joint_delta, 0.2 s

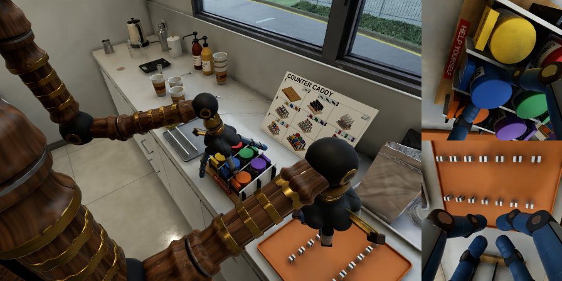R joints -27 -5 38 118 7 -100 -144, 549 -331 1056, 25 2 -97, -68 71 -16, 25, tips 0 -23 179, 22 0 178, 0 22 178, -23 0 178. L joints -87 -9 57 106 5 -86 -80, 541 50 965, 25 -9 -96, 36 93 0, 53, tips 0 36 179, 125 0 173, 0 -37 179, -134 0 168. Torso joints 668. Base. Camera 174 -486 1641, 36 67 -65, 84 -54 -9

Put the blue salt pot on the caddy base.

R500500500500500500500499t500500500i500500500m500501500r500500500 L500500500500500500500485t500494498i500500500m500509497r500500500 B500500500
